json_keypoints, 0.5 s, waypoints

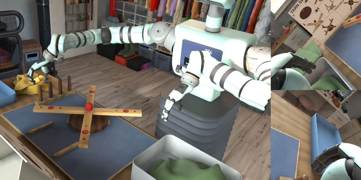R 553 -539 136, -1 0 -100, 86 -51 -1, 36, tips 13 15 104, 17 64 105, 3 64 105. L 394 76 205, 0 0 -100, -100 1 0, 81, tips 13 10 103, 18 -89 104, 3 -90 105. Base. Camera 1075 446 678, -69 -56 -46, -66 74 9
{"right": {"points": [554.2, -538.7, 255.6, 529.2, -524.4, 135.7, 577.8, -553.0, 135.4], "thumb": [12.6, 14.9, 104.2], "index": [17.4, 63.7, 104.9], "middle": [3.4, 64.1, 104.8]}, "left": {"points": [394.2, 76.4, 324.5, 343.8, 76.3, 204.5, 444.4, 75.4, 204.5], "thumb": [12.8, 10.3, 103.3], "index": [17.8, -89.0, 104.3], "middle": [3.5, -89.5, 105.3]}, "base": [0.0, 0.0, 0.000]}

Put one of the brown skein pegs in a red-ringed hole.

{"right": {"points": [555.7, -538.2, 236.4, 532.4, -525.5, 116.4, 578.1, -552.3, 116.4], "thumb": [12.6, 17.9, 104.2], "index": [17.4, 61.2, 104.9], "middle": [3.4, 61.6, 104.8]}, "left": {"points": [394.1, 76.7, 324.5, 343.7, 76.6, 204.6, 444.3, 75.7, 204.5]}}
